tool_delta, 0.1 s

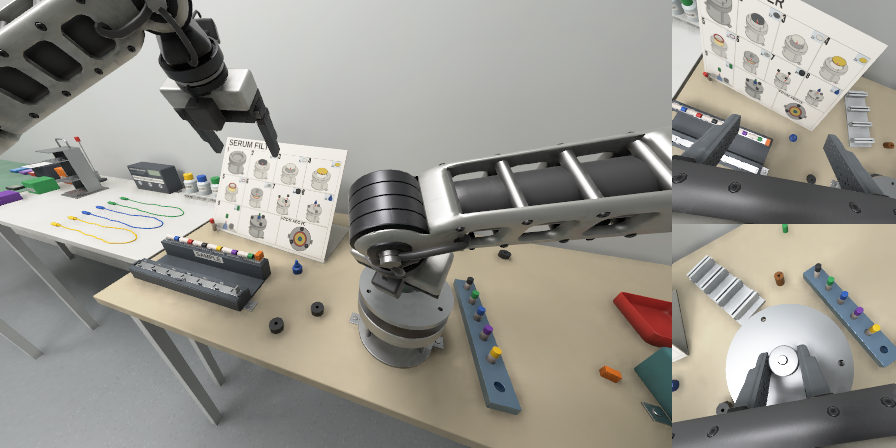R 113 264 262, 34 82 47, 81 0 -59, 31. L -161 91 409, 6 82 57, 99 2 -14, 97. Base. Head 19 32. Camera 406, 0 52 85, 100 0 0

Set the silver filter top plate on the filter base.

R499500498500502500490 L500500499500500500500 B500500500
